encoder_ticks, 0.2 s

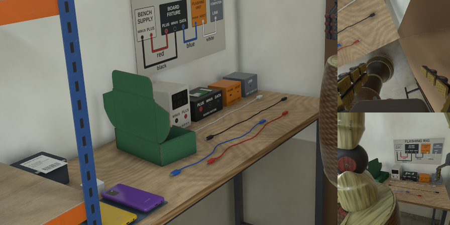R joints 34 12 29 102 0 37 -34, 453 -284 262, 0 0 -100, 0 -100 0, 132. Torso joints 375. Camera -880 1121 617, 85 -43 -31, -47 -88 -7
2435,2182,2381,3208,2049,2468,1659,132,375

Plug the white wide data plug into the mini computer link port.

2436,2182,2380,3209,2050,2469,1659,92,375
